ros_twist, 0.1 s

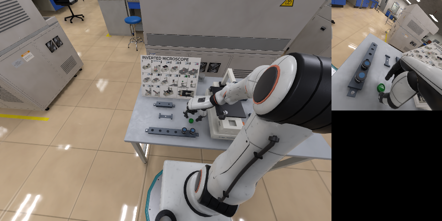R 464 26 766, 1 3 -100, 26 96 3, 28, tips 21 32 177, 21 101 178, 9 61 105, -14 57 94, -30 55 85. Base. Camera 15 162 1435, 59 5 -80, 9 -100 0

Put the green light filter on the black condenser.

twist: {linear: {x: 0.002, y: 0.001, z: -0.028}, angular: {x: 0.00, y: 0.00, z: 0.00}}
gripper: {position: 0.028}
thumb: {thumb_x: 0.000, thumb_y: 0.000, thumb_z: 0.000}
index: {index_x: 0.000, index_y: 0.000, index_z: 0.000}
middle: {middle_x: 0.000, middle_y: 0.000, middle_z: 0.000}
ring: {ring_x: 0.000, ring_y: 0.000, ring_z: 0.000}
little: {little_x: 0.000, little_y: 0.000, little_z: 0.000}
cmd_vel: {linear: {x: 0.000, y: 0.000}, angular: {z: 0.00}}
